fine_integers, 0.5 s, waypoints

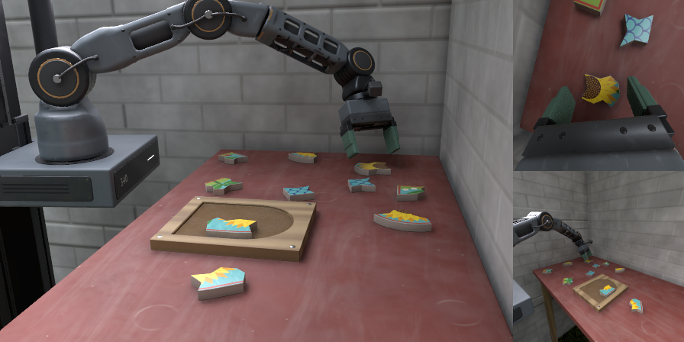R 686 73 911, 20 -49 -85, -93 -38 0, 84. Camera 563 -967 1176, -12 95 -29, 99 11 -3
68648,7251,91141,22881,-15391,6533,8421

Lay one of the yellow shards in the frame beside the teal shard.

68802,7320,90641,22811,-15412,6640,8421
